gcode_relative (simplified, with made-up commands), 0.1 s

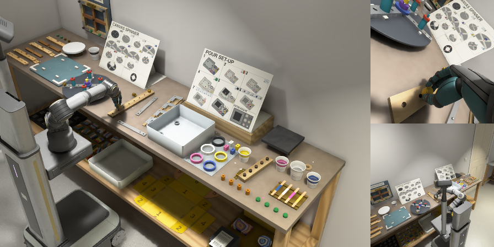R 390 -81 897, 0 -1 -100, 87 50 0, 12, tips 13 28 104, 20 53 105, 5 53 105. Base. Camera -814 -1631 2248, 60 52 -61, 66 -75 -1

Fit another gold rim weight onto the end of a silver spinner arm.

G91 G1 X0.4 Y10.7 Z10.8 A0.0 B0.0 C-3.9 S0.1
